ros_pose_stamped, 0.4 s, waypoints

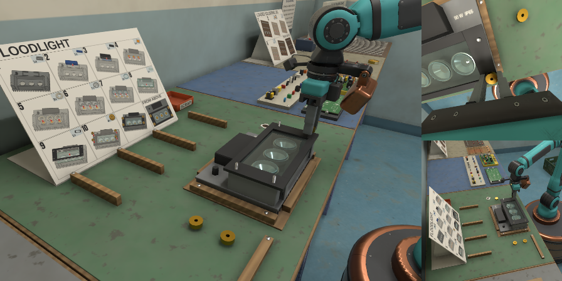R 408 302 95, 0 0 -100, 24 -97 0, 24. Camera 86 911 388, 66 -59 -47, -65 -76 4
pose: {position: {x: 0.4077, y: 0.3022, z: 0.0948}, orientation: {x: -0.993, y: -0.121, z: 0.001, w: 0.001}}
gripper: {position: 0.0242}

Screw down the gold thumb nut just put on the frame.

pose: {position: {x: 0.4077, y: 0.3022, z: 0.0947}, orientation: {x: -0.927, y: 0.375, z: 0.001, w: 0.000}}
gripper: {position: 0.0000}
